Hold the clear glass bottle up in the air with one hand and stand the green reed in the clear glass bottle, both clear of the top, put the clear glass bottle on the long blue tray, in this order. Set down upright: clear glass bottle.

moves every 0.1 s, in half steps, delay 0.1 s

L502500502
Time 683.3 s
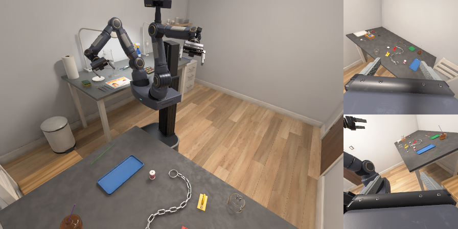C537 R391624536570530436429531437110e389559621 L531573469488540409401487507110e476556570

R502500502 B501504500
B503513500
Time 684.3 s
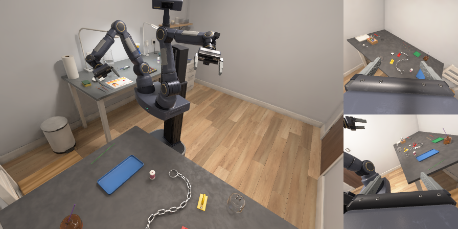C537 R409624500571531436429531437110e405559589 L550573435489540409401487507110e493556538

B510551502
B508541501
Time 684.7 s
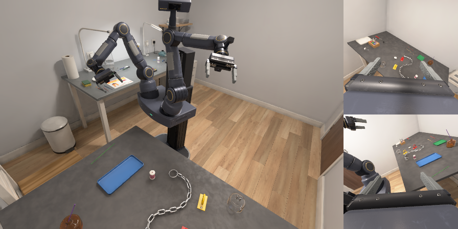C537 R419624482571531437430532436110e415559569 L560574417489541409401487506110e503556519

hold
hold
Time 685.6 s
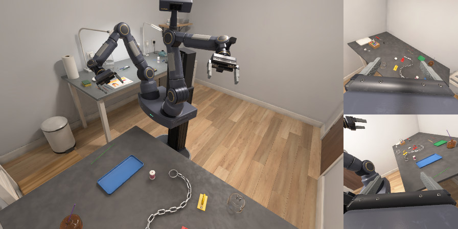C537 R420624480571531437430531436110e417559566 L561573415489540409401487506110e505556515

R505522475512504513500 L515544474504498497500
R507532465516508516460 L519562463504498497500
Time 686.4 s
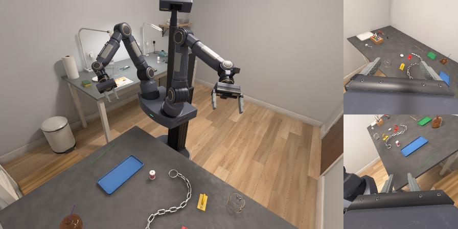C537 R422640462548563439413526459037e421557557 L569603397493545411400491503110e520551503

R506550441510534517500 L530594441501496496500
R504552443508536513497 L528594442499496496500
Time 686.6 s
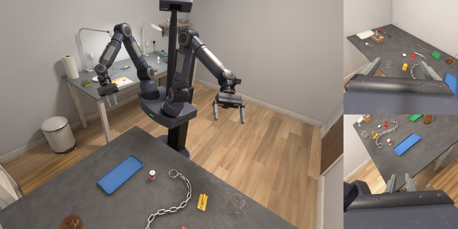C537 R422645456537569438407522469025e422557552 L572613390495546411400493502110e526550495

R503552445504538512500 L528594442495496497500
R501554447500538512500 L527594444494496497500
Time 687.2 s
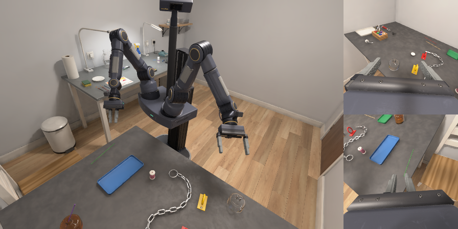C537 R423663439501571430401510509022e419564536 L580643372500542409400497499110e539557458

R501562460487536512500e445586425 L522600455492498497500
R501562460488536514500 L522600457492498497500e533588399
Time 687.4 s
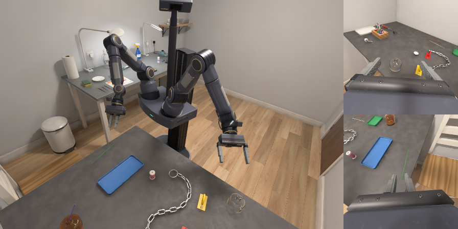C537 R423670435489569428403507521022e410572531 L582653367501540408400498498110e542564446

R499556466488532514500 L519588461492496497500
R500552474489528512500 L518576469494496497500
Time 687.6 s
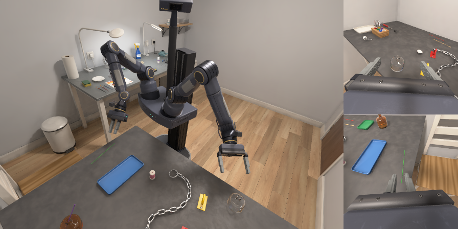C537 R423676430477565428406503533022e407580522 L584664362502537407400499498110e545573435

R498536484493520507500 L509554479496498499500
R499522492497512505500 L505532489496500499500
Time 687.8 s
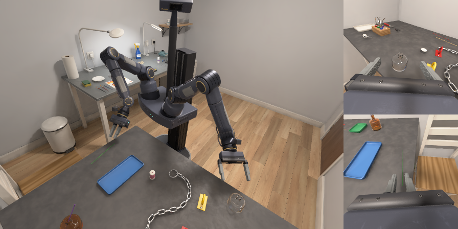C537 R423681428468562428409501541022e408587514 L586672359503536407400500497110e547581428

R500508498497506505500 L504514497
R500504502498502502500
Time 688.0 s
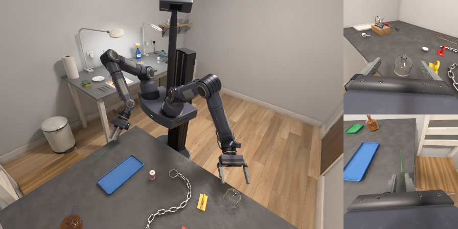C537 R423683427465561429411500545022e409590510 L586674358503534406400500497110e548585425

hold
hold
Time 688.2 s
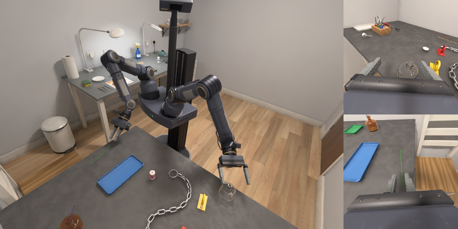C537 R423683427464560429411500545022e410591509 L587675358503534406400500497110e549586424

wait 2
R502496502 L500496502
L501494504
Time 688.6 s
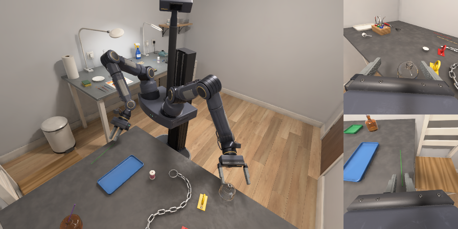C537 R423683427464560429411500545022e409591509 L586675358503534406400500497110e549586424

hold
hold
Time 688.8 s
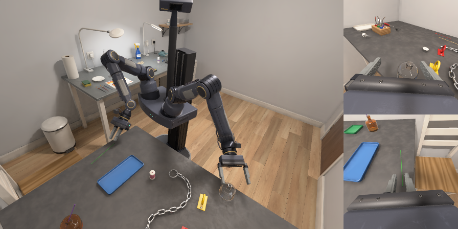C537 R423683427464560429411500545022e410591509 L586674358503534406400500497110e549586424

hold
R495500497500500500497 L494500501500500500494
R490506487 L488504500500500500488
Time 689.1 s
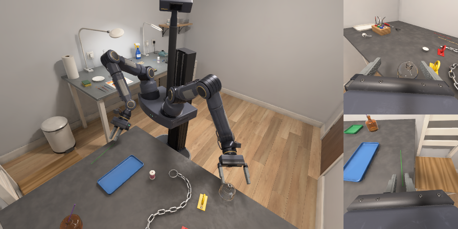C537 R423683427464560429411500545022e410590509 L586674358503534406400500497110e549586424

R480514470 L475512495
R476518459 L469516494500500502482
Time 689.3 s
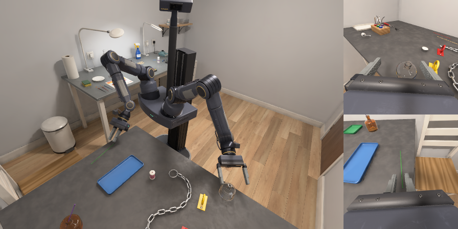C537 R422684425464560429411500545022e409591509 L585675357503534406400500497110e548586424

R471520453500502500500 L470522490
R472522455 L482526488500500500487
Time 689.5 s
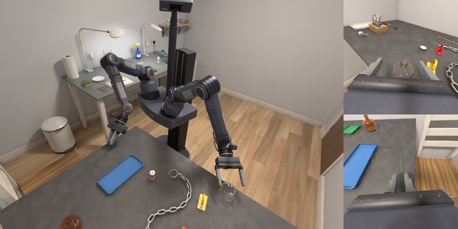C537 R419686420464560429411500545019e409594507 L581677356503534406400499497094e547586423

R477520463 L490532487
R484518474 L496530486
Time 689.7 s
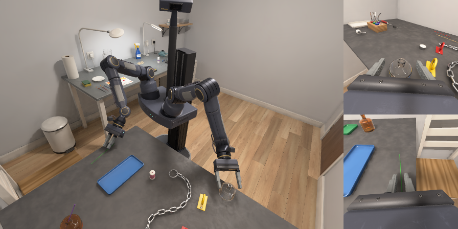C537 R416689415463560429411500546019e409597505 L580680355503535406400500497087e547588422

R492514485 L500526488
R492512489 L501520492
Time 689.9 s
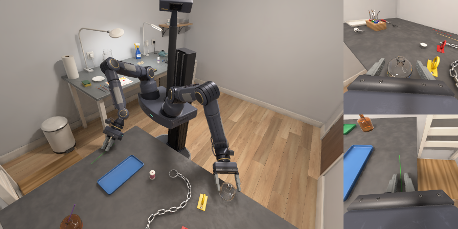C537 R414691412463560429411500546019e410600503 L579684353503535406400500497087e547591420

R495510495 L501512496
R497506496 L500506500
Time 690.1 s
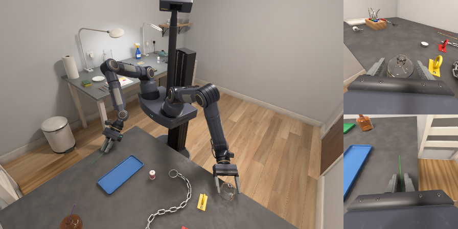C537 R414692411463560429411500546019e410601502 L579686352503535406400500497087e547594418

hold
L500498502
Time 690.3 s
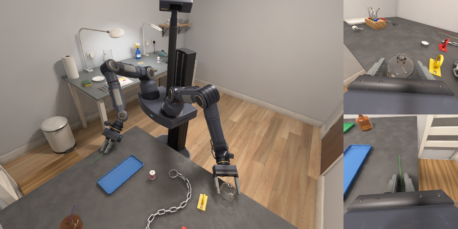C537 R414693411463560429411500546019e409602502 L579686352503535406400500497087e548595418

hold
R500500502500500500481 L500498502500500500460
L500498502500500500460
L500498502500500500460
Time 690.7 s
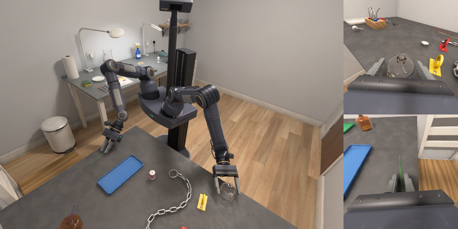C537 R414693411463560429411500546019e409602502 L579687352503535406400500497087e548595418

hold
L500496502498500500460
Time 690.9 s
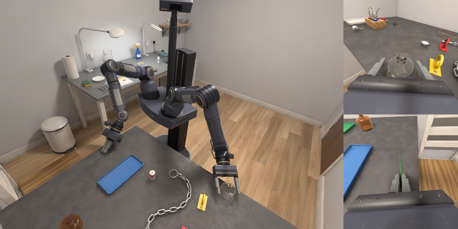C537 R414693410464560429411500546002e409602502 L580687352503535406400500497076e548595418

L500496502498500500490
L500496502500500500490
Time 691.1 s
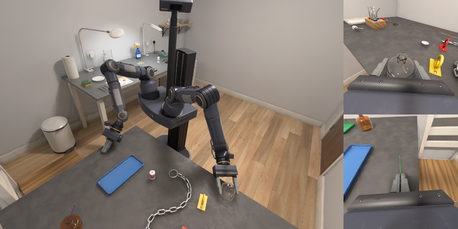C537 R414693410463560429411500546002e409602502 L580687352503534406400500497069e548595418

L500498502500500500490
hold
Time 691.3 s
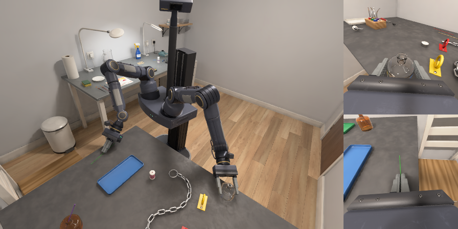C537 R414693410463560429411500546002e409602502 L580687352503534406400500497069e548595418

hold
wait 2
R498494502 L501488504
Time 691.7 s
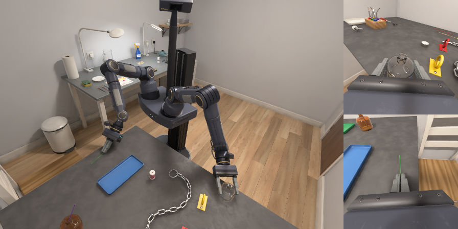C537 R414693410463560429411500546002e409602502 L580687352503534406400500497069e548595418

R500486502 L499476504
R504468501499504496500 L491458505500502500500
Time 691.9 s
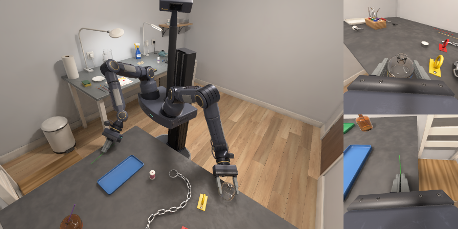C537 R413692410463560429411500546002e409602502 L580686352503534406400500497069e548595418

R508454503501508490500 L481446511500506500500
R514440502502512484500 L462436517500512500500
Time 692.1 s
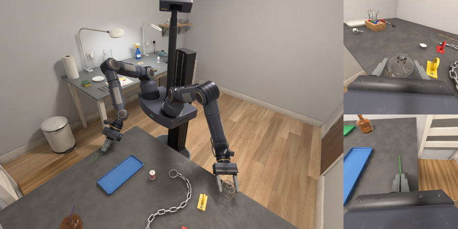C537 R414689410463561430412502547002e410600503 L578681352502535406400500498069e547591420

R518430502503518479500 L441438526500518500500
R524426501505522475500 L418446533498522500500
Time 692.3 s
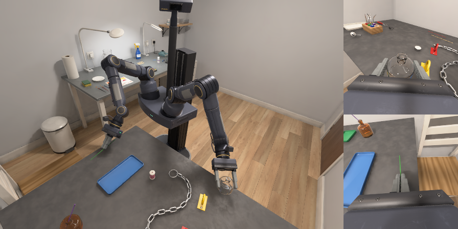C537 R416683410464564432415507552002e411596505 L574675354498535406400500502069e545585423

R529426502504524471500 L404458539498528500500
R529428502504524469500 L397470544500530500500
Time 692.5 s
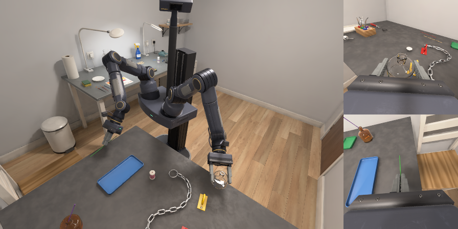C537 R418675410465569436420514559002e413591506 L565670358490534407401500511069e543579427

R529430502504524469500 L395480545500532500500
R531432502506524469500 L393486547500532500500
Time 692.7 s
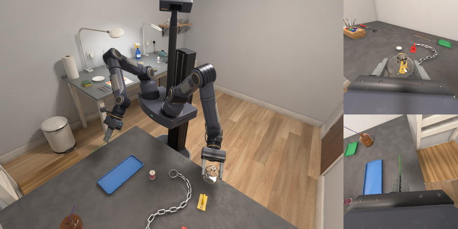C537 R421668410467573440427521565002e414587509 L554667362480535408402500521069e542575431

R531436502506526469500 L393490547500532502500
R531440502504526469500 L393490547500532502500
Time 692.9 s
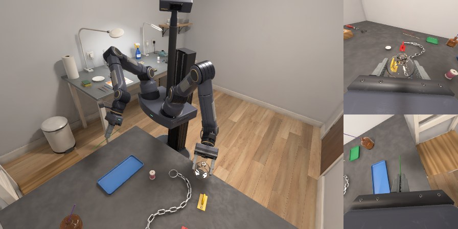C537 R424661410471578444436527572002e414585510 L544666366470535411405500532069e540572433

R531438502504526469500 L390492549498534500500
R529442502504524471500 L394490549498532500500
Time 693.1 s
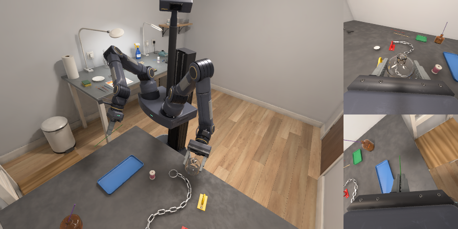C537 R428655410474582448447533578002e415584511 L532666371460535415410500543069e539570435

R531444502504524471500 L394492549500532500500
R533446502504524469500 L392492551500532500500
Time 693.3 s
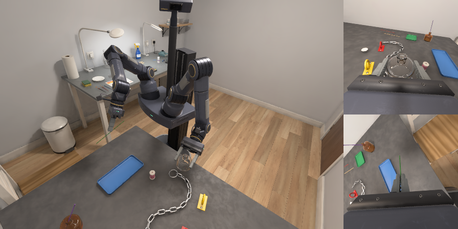C537 R430649410479585452457536583002e415584511 L521665376451534420415500552069e538569436

R533448502504524469500 L392494551500532500500
R530452500504526469500 L394494551500532500500
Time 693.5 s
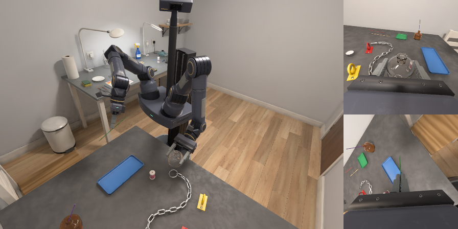C537 R434644410484588455469539587002e416583510 L510664381442534426421500561069e537568438

R532454500506526469500 L394496551500534500500
R531458502506524471500 L396496553500532500500
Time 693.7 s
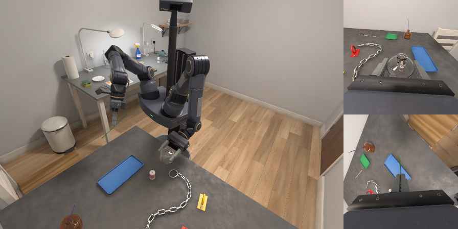C537 R437639410490590457482541590002e418583510 L499664386434535433429500570069e535567438

R531460502504524471500 L396498553500532502500
R531462502504526469500 L394496553500532500500
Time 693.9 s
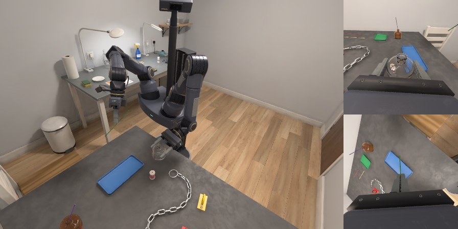C537 R440635410496592460493540592002e419583508 L488664391427535441437500578069e533566438

R534464499504526469500 L396498553500532500500
R534468499504524469500 L406498549500530500500
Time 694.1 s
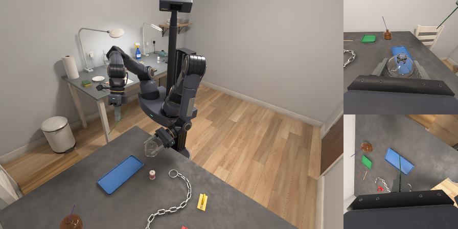C537 R443631410503592461507538592002e420583508 L477664396421535450447500585069e531567437

R532474500504524471500 L423498541500524500500
R530476500504524469500 L444496530500518500500
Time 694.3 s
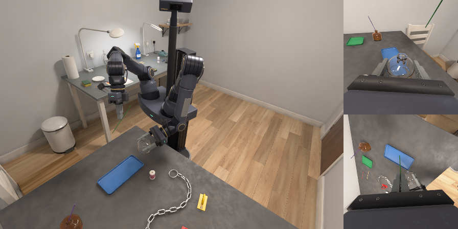C537 R447628409509592462519536592002e421584507 L468664401416535458455500590069e528567436

R532478500504524469500 L465496521500510500500
R532484500504526469500 L486498512
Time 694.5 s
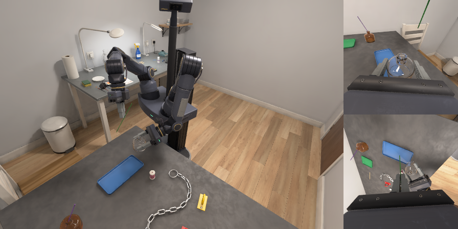C537 R450626409516591463530531590002e422584506 L463664403414535463460500592069e527567436

R532488500504524469500 L495498507500502502500
R530492500504524471500 L500496502
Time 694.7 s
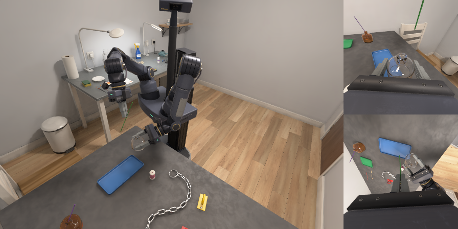C537 R453624408522590462542526587002e422585506 L461664404414535464461500592069e526567436

R530496498504524469500
R532500498504524469500
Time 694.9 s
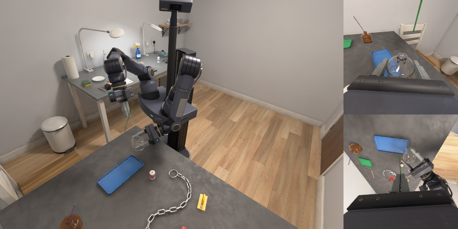C537 R456624408528588462552520583002e421585506 L461664404413534464462499592069e526567435

R530504500504524469500
R530506500504522473500
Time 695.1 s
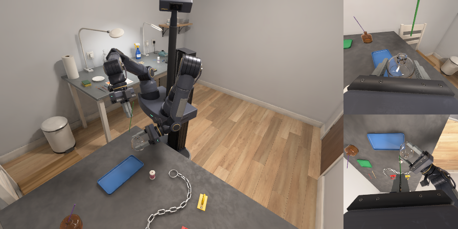C537 R460624407534585460560512579002e420586506 L461664404413534464462499592069e526567436

R524506501503520477500
R516504500502514484500
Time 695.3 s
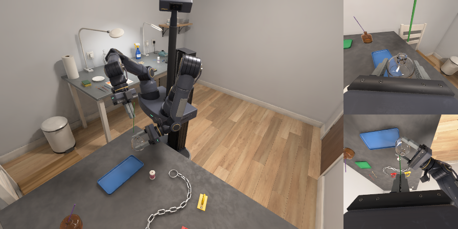C537 R463625407539582459567505574002e418587506 L461664404413534464462499592069e526567436

R510502501500508488500
hold
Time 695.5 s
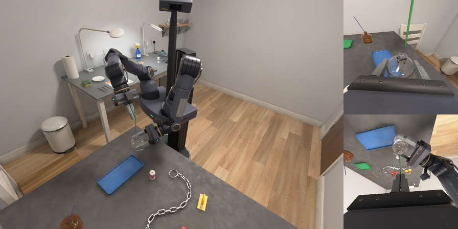C537 R464625407542580457571501571002e417587507 L461664404413534464462499592069e526567436

hold
hold
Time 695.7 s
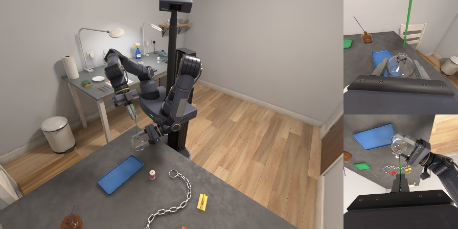C537 R464626407543580457571500570002e417587507 L461664404413534464462499592069e526567436

hold
hold
R501498506
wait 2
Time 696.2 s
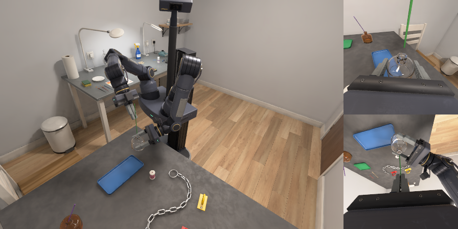C537 R465626407543580457571500570002e417587507 L461664404413534464462499592069e526567436

hold
R500502502
R500508502
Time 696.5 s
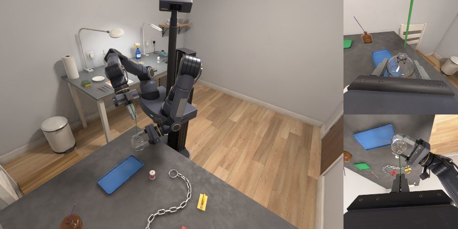C537 R465626407543580457571500570002e417587507 L461664404413534464462499592069e526567436

R500518502
R500524500
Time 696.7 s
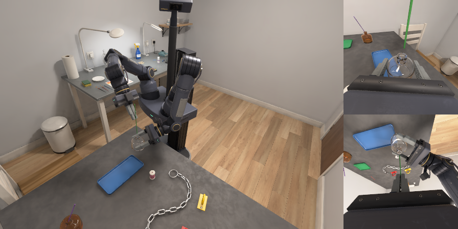C537 R465626407543580457571500570002e416587507 L461664404413534464462499592069e526567436

R500532502
R500540502
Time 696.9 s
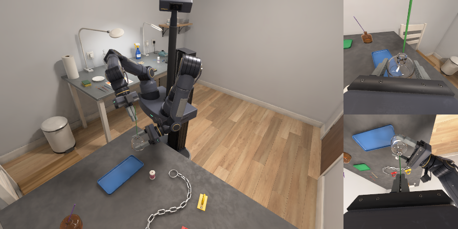C537 R465629407543580457571500570002e416588506 L461664404413534464462499592069e526567436

R501550504
R501556504
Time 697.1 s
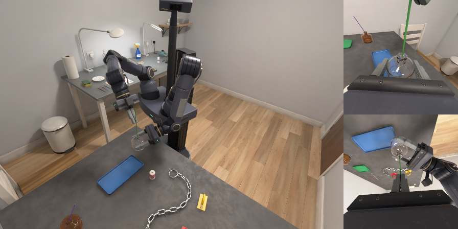C537 R465633407543580457571500570002e415589506 L461664404413534464462499592069e526567436

R501554504
R500546502
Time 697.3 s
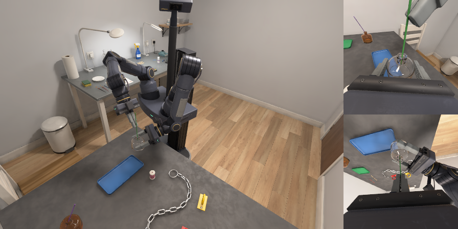C537 R465639407543580457571500570002e413591506 L461664404413534464462499592069e526567436

R501534504
R501518504
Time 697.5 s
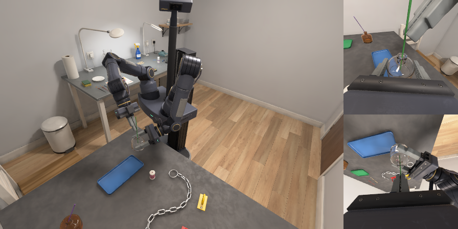C537 R465644407543580457571500570002e412593505 L461664404413534464462499592069e526567436

R501506504
hold
